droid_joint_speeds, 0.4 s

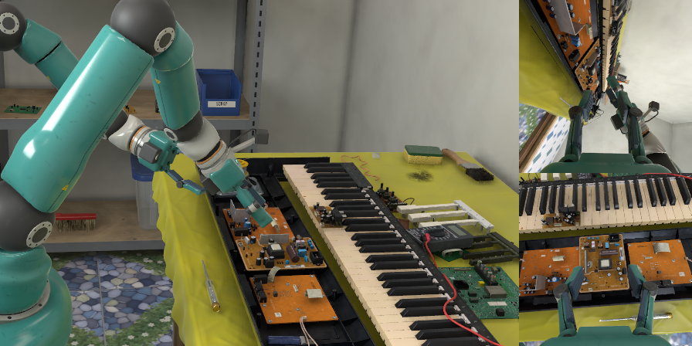R joints 1 22 125 83 -45 123, 509 -340 894, 45 -48 -75, -73 -68 0, 72. L joints -18 55 96 92 45 -43, 531 -182 913, 13 -95 -30, 26 -26 93, 43. Torso joints 477. Camera -640 -1065 1502, 78 50 -36, 56 -83 6

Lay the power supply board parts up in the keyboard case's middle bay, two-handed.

done
